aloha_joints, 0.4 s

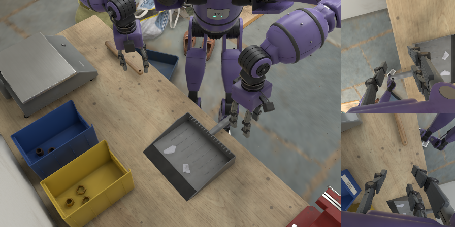R joints 88 113 -42 133 116 -89 35, 392 -293 1077, -1 2 -100, -24 97 2, 60. L joints 144 63 -109 100 -70 75 104, 602 106 1054, 8 6 -100, 71 -71 1, 60. Torso joints 408. Camera 1239 -34 1956, -58 -10 -81, -10 99 -5
[2.515, 1.103, -1.897, 1.749, -1.218, 1.317, 1.818, 0.47, 1.530, 1.966, -0.735, 2.319, 2.021, -1.558, 0.617, 0.47, 0.408]

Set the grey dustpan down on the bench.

done
